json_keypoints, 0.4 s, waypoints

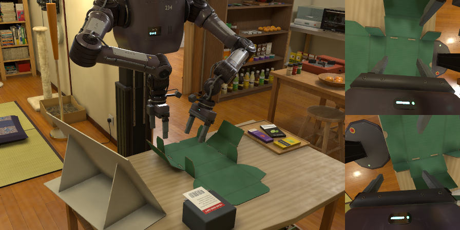R 328 -123 861, 7 0 -100, 99 -12 7, 110. L 432 -22 859, -1 -37 -93, -100 2 0, 80. Base. Camera 1417 -823 1494, -75 53 -40, 56 83 3
{"right": {"points": [319.5, -123.4, 980.4, 264.0, -115.4, 856.1, 392.4, -131.0, 865.3]}, "left": {"points": [433.5, 23.4, 970.1, 382.5, -20.7, 859.0, 482.4, -22.5, 858.8]}, "base": [0.0, 0.0, 0.000]}

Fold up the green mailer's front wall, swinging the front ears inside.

{"right": {"points": [324.0, -120.9, 951.6, 267.2, -116.1, 827.7, 396.2, -125.4, 836.0]}, "left": {"points": [435.1, 3.5, 925.7, 384.2, -40.6, 814.6, 484.1, -42.3, 814.4]}}
